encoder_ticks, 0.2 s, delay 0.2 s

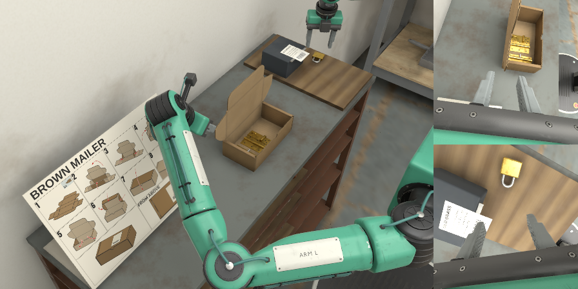R joints 125 50 -122 92 110 -85 90, 620 -355 950, 2 -2 -100, -82 -58 -1, 64. L joints 85 50 -61 84 118 -90 -50, 641 249 1018, -1 -66 -75, -100 -1 1, 35. Torso joints 477. Base. Camera 84 925 1891, 41 -54 -74, -79 -61 0
3467,2619,660,3093,3296,1080,3069,64,3016,2618,1354,3002,3392,1024,1477,35,477,0,0,2048

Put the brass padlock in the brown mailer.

3416,2653,664,2996,3271,1069,3216,64,3016,2618,1354,3002,3392,1024,1476,35,478,0,0,2048
